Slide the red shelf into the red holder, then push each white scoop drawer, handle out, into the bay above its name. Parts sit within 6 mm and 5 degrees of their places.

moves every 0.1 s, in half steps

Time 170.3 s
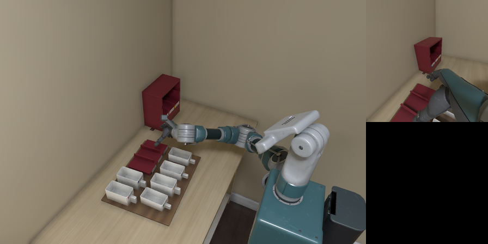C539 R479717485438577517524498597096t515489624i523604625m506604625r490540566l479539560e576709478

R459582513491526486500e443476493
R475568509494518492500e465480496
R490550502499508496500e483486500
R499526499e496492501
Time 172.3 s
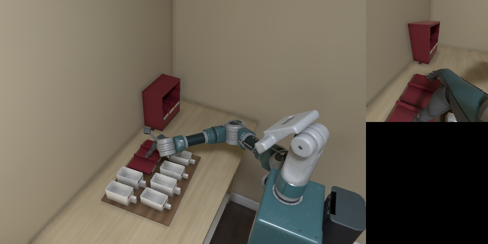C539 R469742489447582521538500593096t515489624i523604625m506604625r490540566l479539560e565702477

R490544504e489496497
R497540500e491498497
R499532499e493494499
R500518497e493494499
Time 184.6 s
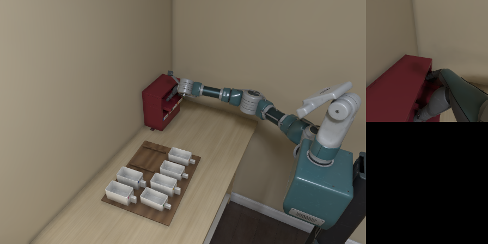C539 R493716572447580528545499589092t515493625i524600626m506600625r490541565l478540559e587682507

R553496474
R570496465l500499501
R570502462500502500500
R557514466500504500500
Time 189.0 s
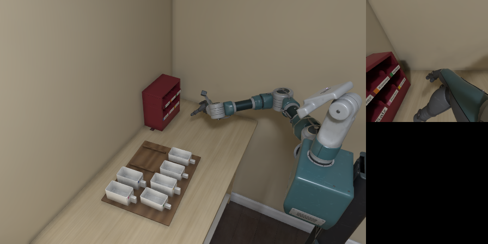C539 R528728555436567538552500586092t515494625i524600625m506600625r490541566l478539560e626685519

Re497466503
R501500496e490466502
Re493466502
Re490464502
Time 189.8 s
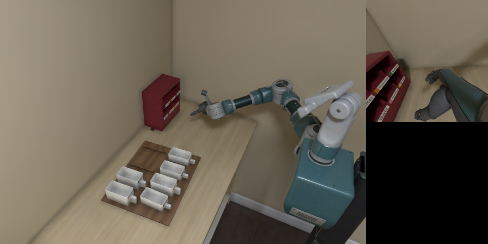C539 R526728551434565537556510583074t515502625i524591626m506591625r490541566l478539560e623675520

R478496434454524531500t500502499i500497500m500497500
R473494430447524532500i500501500m500499500
R475496428444524532500t500504500i500496500m500495500r500500499l501500499
R475496428441524529500t500502500i500499500m500499500l501500500
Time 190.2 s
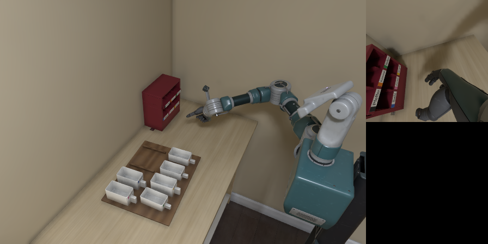C539 R521727538425560526561549562068t515505624i524589626m506587625r490541566l479539560e621676519

R475496428441522527500t500505500m500498500
R475496431438520524500t500499500m500501500e496490501
R475496431437518522500e496490501
R475494431437518520500
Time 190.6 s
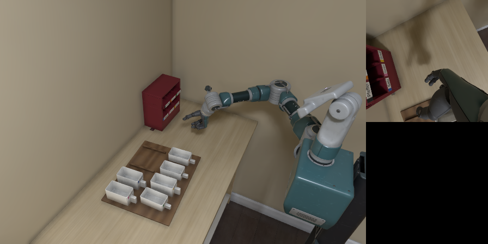C539 R515726524417555514556579525065t515507624i524588626m506586625r490541566l479539560e620675519

R475496431435516515500
R473496433432514513500
R475496434432514510500
R475498434434514508500
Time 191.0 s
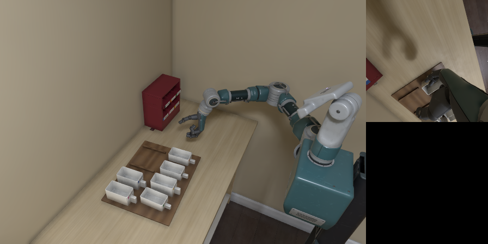C539 R509725510413549500548585479066t515506624i524588626m506587625r490541566l479539560e618678519

R475498434434512505500
R475498434431510503500
R476498433431510500500
R478498434432512496500
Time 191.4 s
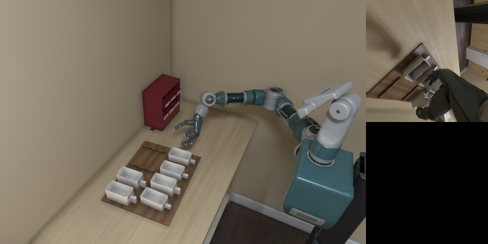C539 R503725496411543485542566438066t515506624i524588626m506587625r490541566l479539560e615685518

R483498434433516491500
R487500435436522486500
R492502437440528484500
R497502439443532481500
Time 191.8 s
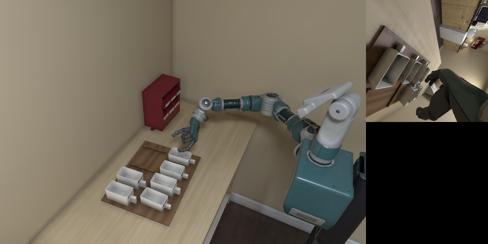C539 R500725483412542480534528410066t515506624i524588626m506587625r490541566l479539560e613692517

R503502442446536481500e521516501
R507504443449540478500e526512502
R509506445452544478500
R510506446453546480500
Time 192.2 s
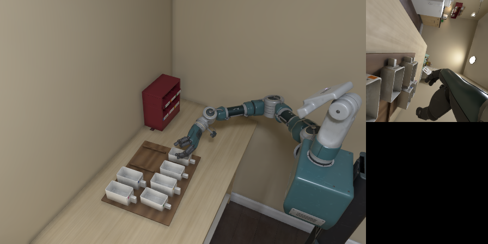C539 R500727473414549488508489401066t515506624i524588626m506587625r490541566l479539560e618694517

R509506447453548482500
R509506447454550484500
R508506449456550485500
R509502450454552487500
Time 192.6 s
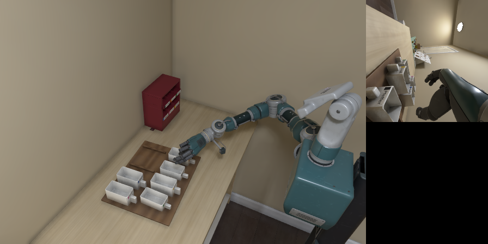C539 R502729463418557500472460413066t515506624i524588626m506587625r490541566l479539560e620693517

R509504450456552488500e480494498
R509504450457554489500e473514493
R508508452457554489500i500499500e464536485
R508506452457554492500e457550478
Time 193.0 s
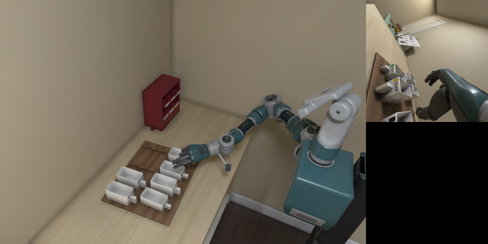C539 R504730454424565510441440445066t515506624i524588626m506587625r490541566l479539560e615695516

R506504453459556494500e447562468
R509506453460558495500e436570457
R508504455462558496500e430574446
R506504456465556496500e428576433
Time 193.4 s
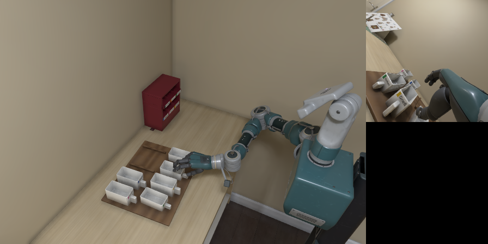C539 R506732445433572518426433491066t515506624i524587626m506587625r490541566l479539560e602708508

R505506460469552498500e435572429
R505508469476542499500e449558437
R502514480483530500500e468542453
R501526490492516500500e488528472
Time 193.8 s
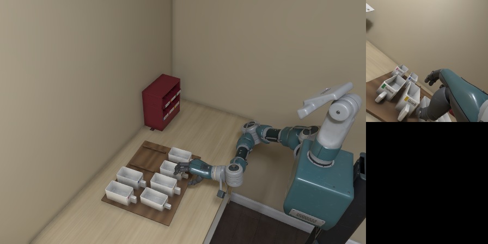C539 R507734438440576523428436525066t515506624i524587626m506587625r490541566l479539560e592720496

R500530494497508500500
hold
hold
hold
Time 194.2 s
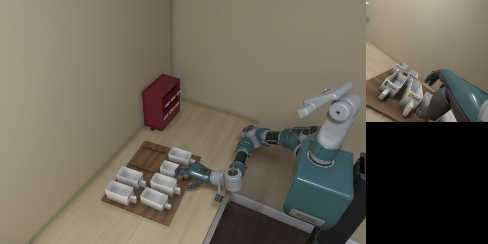C539 R507738438441577524429436528066t515506624i524587626m506587625r490541566l479539560e592723494

R491512497t500506500i500496500m500495500
R484528499
R479542499501500501500i500496500m500495500
R476544499t500504500i500496500m500495500
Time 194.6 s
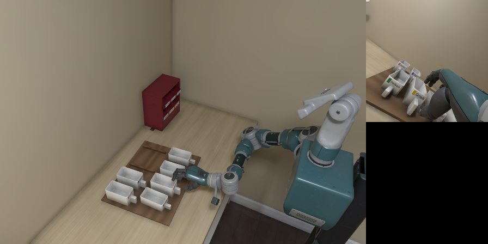C539 R504744438440576525429435528055t515512624i524583626m506581625r490541566l479539560e592725493

R482544499t500504500i500495500m500495500e501508493
R490540499t500504500i500495500m500495500e501506496
R496534499t500504500i500495500m500495500
R499530499t500504500i500494500m500495500
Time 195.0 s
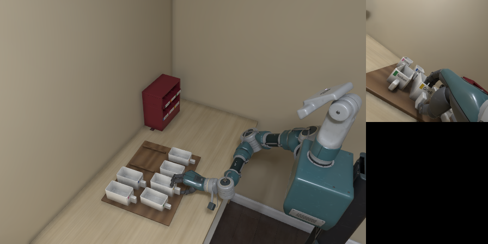C539 R501752439440576525429435528044t515517624i524576626m506575625r490541566l479539560e592727491

R501516499t500504500i500494500m500495500
R501506499t500504500i500494500m500495500
Rt500499500i500499500m500495500
Rt500505499i499497499m500498499
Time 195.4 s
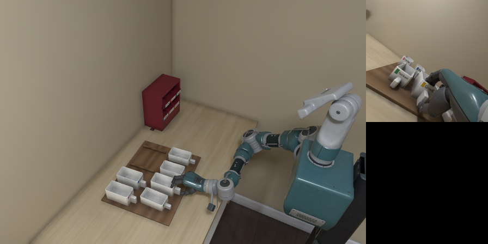C539 R501753439440576524429435528039t515518624i524573626m506570626r490541566l479539560e593727491

Rt501514497i499493498m500496498r500500498l500500498
Rt501523495i499489498m500492497r500500497l500500497
Rt502522495i499489498m500491497l501500497
R500500497t502521495i499489498m500489497r500500497l501501497
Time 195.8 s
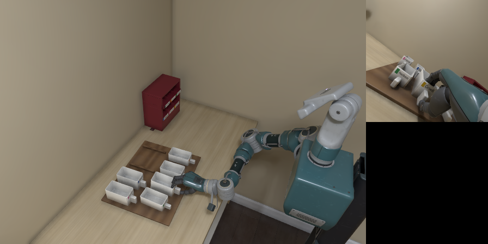C539 R502754439440576524429436528032t515522624i524570625m506569625r490541563l479539557e593727491

Rt502521495i499489498r500500497
Rl500500498
Rr500500497l500500498
hold
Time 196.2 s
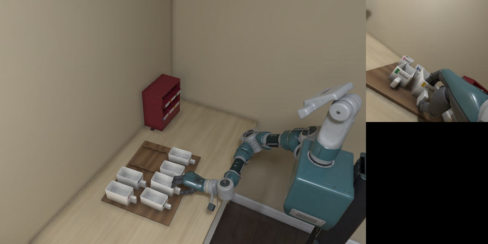C539 R502753439440576524429436528032t515522624i524569625m506569625r490540559l479540554e593727491

Rt502522494r500501497l500501498
hold
hold
R500480497m499490496r499501499l500501499
R501456499
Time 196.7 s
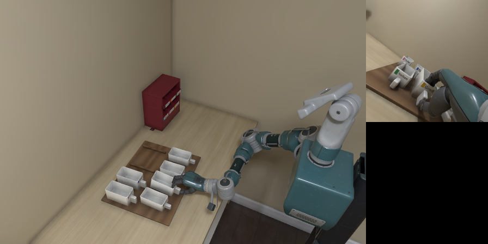C539 R502751439441577524429436528027t515525623i524567625m506567624r490542557l479541552e593727491

R501426499t502522494i499490498m500488496l500501499e483472512
R503412497i499490498r500501499e479466513
R501416496e479470510
R501440496e486480506
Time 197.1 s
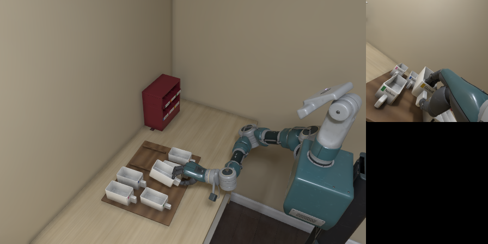C539 R502736439440577524429436528027t515525624i524566625m507566625r490543556l478542551e589722493

R501468496e492488503
hold
hold
R501498499
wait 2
B500500499
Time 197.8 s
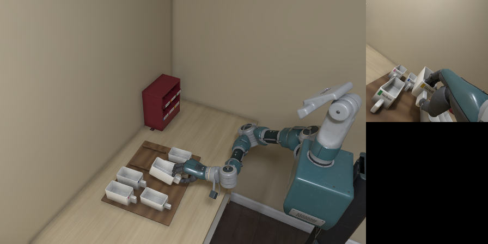C539 R502733439440576524429436528027t515525624i524566625m507566625r490543556l478542551e588720493

B502499492
B506497480
B511495464
B515493449
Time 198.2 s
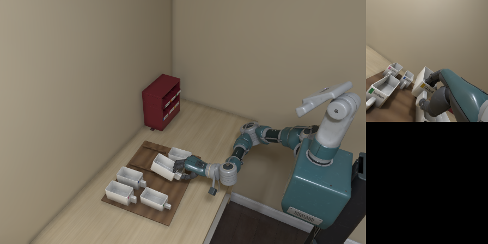C539 R503733446442576527430435531027t515525624i524566625m507566625r490543556l478542551e592720497

B518491437
B521489429
B522488424
B523487422
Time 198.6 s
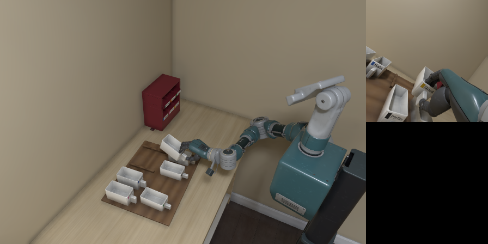C539 R510733477448576538438436544027t515525624i524566625m507566625r490543556l478542551e607720509

B522488422
B521489427
B519490434
B516491445
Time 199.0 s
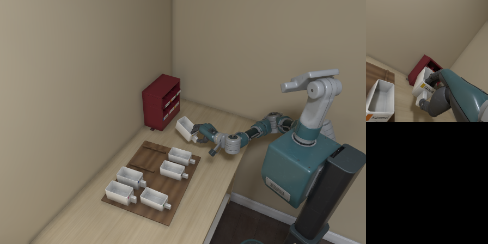C539 R525733507457576548448436556027t515525624i524566625m507566625r490543556l478542551e627720518

B512494457
B508496472
B504499487
hold
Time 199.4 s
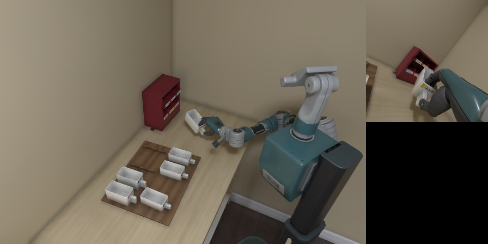C539 R534733519461576552454436561027t515525624i524566625m507566625r490543556l478542551e636720521

hold
Rt503521494
hold
hold
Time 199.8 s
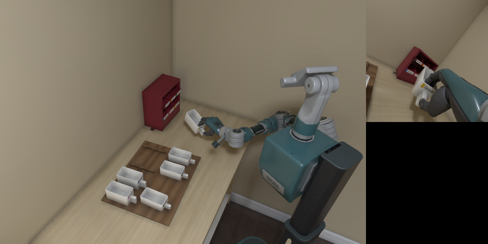C539 R533733518461576552453436561027t516525624i524566625m507566625r490543556l478542551e635720521

hold
hold
R503498517499494499500
R508496544496488496500
